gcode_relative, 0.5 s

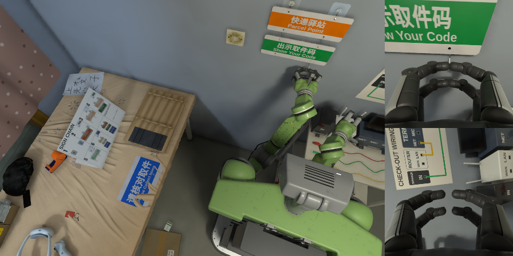R 534 -200 427, 90 -33 -30, -28 11 -95, 10, tips 18 -13 131, 18 13 130, -18 13 130, -18 -13 130. L 654 44 512, 97 6 -22, 6 -100 0, 0, tips 18 7 130, 18 -6 131, -18 -6 130, -18 6 130. Base. Camera -162 216 1416, 37 22 -90, 37 -93 -7

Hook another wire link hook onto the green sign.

T1 G91 G1 X0.0 Y0.0 Z0.0 A0.0 B0.0 C0.0 S10.3
T2 G91 G1 X3.7 Y0.6 Z-3.3 A0.4 B-9.6 C-0.2 S0.0
